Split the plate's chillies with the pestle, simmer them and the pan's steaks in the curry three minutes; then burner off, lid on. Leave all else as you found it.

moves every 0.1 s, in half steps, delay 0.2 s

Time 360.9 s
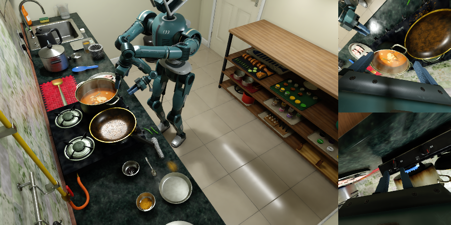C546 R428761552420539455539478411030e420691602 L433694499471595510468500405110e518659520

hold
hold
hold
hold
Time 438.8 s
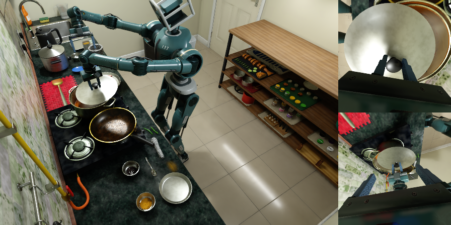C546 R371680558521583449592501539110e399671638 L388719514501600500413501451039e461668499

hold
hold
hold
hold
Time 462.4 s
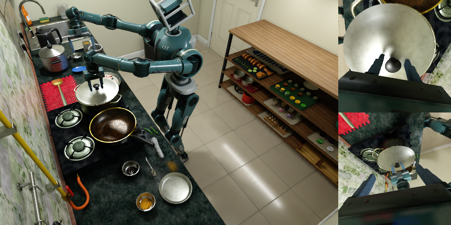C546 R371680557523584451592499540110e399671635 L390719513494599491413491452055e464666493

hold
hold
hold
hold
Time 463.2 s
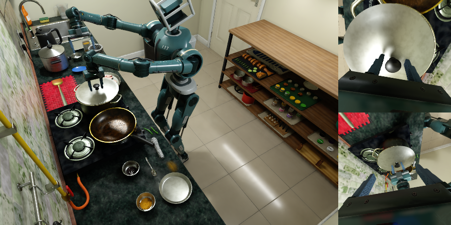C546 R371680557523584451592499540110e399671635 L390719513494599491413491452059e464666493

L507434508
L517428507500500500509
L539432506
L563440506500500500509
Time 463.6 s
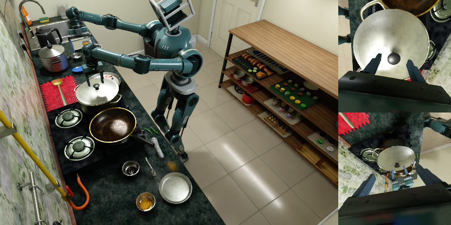C546 R371680557523584451592499540110e399671635 L391707514494599491413491452078e465660495

L582450506500500500500
L587454506500500500508
L589458508e560464456
L586458508500500500505
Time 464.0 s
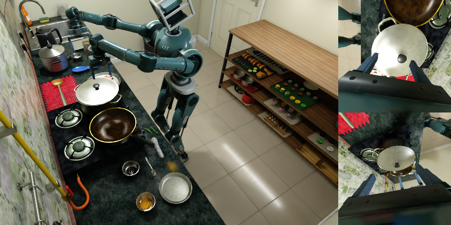C546 R371680557523584451592499540110e399671635 L407695515494599491413490452094e476652484

L576464505
L559472504e545464485
L534486502e530468498
hold
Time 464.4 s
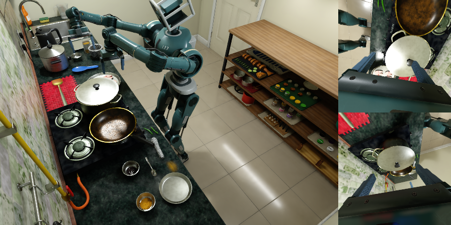C546 R371680557523584451592499540110e399671635 L423688516493599491413490452099e487645478

hold
hold
hold
hold
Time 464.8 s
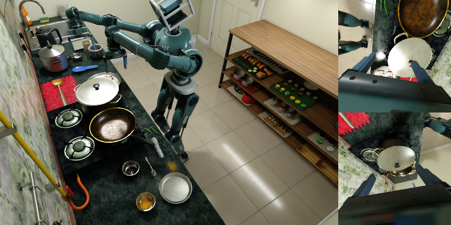C546 R371680557523584451592499540110e399671635 L424687516494599491413490452099e489643478

hold
L500500500
hold
hold
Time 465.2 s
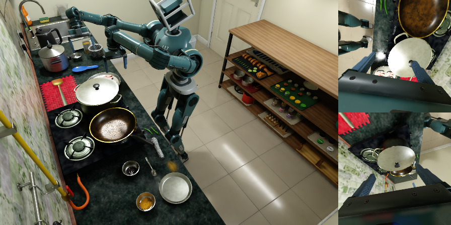C546 R371680557523584451592499540110e399671635 L424687516494599491413490452099e489643478

hold
hold
hold
hold
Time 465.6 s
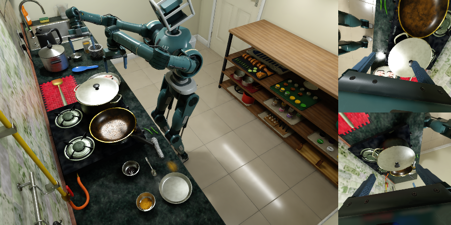C546 R371680557523584451592499540110e399671635 L425687516494599491413490452099e489643478

hold
hold
hold
hold
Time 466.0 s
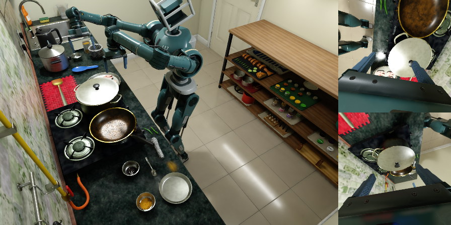C546 R371680557523584451592499540110e399671635 L425687516494599491413490452099e489643478

hold
hold
hold
hold
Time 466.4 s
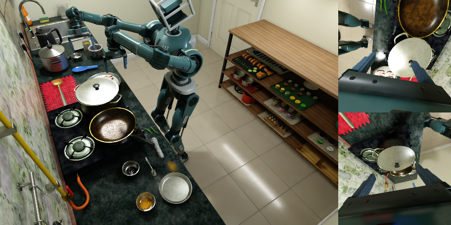C546 R371680557523584451592499540110e399671635 L425687516494599491413490452099e489643478

hold
hold
hold
hold
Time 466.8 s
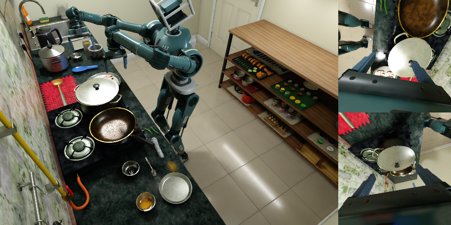C546 R371680557523584451592499540110e399671635 L425687516494599491413490452099e489643478

done
